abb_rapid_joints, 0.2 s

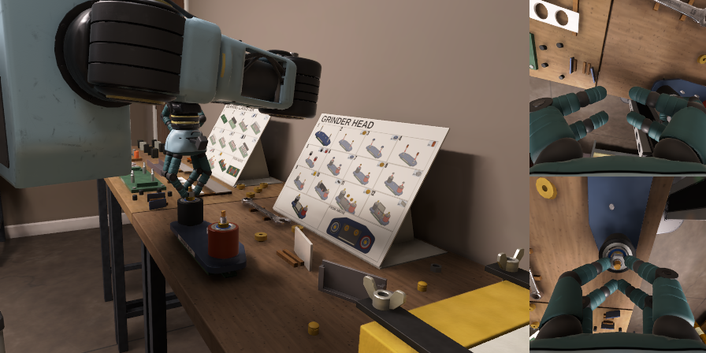R joints 83 -3 -91 93 -97 90 103, 341 114 108, 0 0 -100, -99 12 0, 14, tips 16 -15 131, 19 15 131, -19 5 128, -19 -6 128. L joints 106 66 -96 116 -81 94 -39, 423 262 205, 0 -1 -100, 2 -100 1, 24, tips 19 20 109, 19 -20 109, -19 -19 109, -19 20 109. Torso joints 737. Base. Camera -129 -654 334, 66 72 -21, 74 -67 3
T_ROB_R: MoveAbsJ [83.1,-3.2,-90.5,92.7,-97.2,90.2,103.0], vmax, fine, tool0;
T_ROB_R: g_MoveTo 14.3;
T_ROB_R: Set_thumb [16.4,-15.4,130.6];
T_ROB_R: Set_index [18.6,15.1,131.0];
T_ROB_R: Set_middle [-18.6,4.8,128.0];
T_ROB_R: Set_ring [-18.6,-5.7,128.0];
T_ROB_L: MoveAbsJ [105.7,66.0,-96.3,115.9,-80.7,94.1,-39.2], vmax, fine, tool0;
T_ROB_L: g_MoveTo 23.7;
T_ROB_L: Set_thumb [18.6,19.9,109.2];
T_ROB_L: Set_index [18.6,-20.0,109.4];
T_ROB_L: Set_middle [-18.6,-19.5,109.1];
T_ROB_L: Set_ring [-18.6,19.5,109.3];
Set_torso [736.9];
Set_base [0.0,0.0,0.0];

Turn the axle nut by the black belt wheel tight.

T_ROB_R: MoveAbsJ [83.2,-3.4,-90.4,92.5,-97.2,90.3,103.9], vmax, fine, tool0;
T_ROB_R: g_MoveTo 19.6;
T_ROB_R: Set_thumb [16.4,-19.3,130.5];
T_ROB_R: Set_index [18.6,19.2,131.0];
T_ROB_R: Set_middle [-18.6,8.4,127.9];
T_ROB_R: Set_ring [-18.6,-9.8,127.9];
T_ROB_L: g_MoveTo 23.9;
T_ROB_L: Set_thumb [18.6,20.1,109.2];
T_ROB_L: Set_index [18.6,-20.2,109.3];
T_ROB_L: Set_middle [-18.6,-19.4,109.2];
T_ROB_L: Set_ring [-18.6,19.5,109.4];
Set_base [-0.2,0.0,0.0];
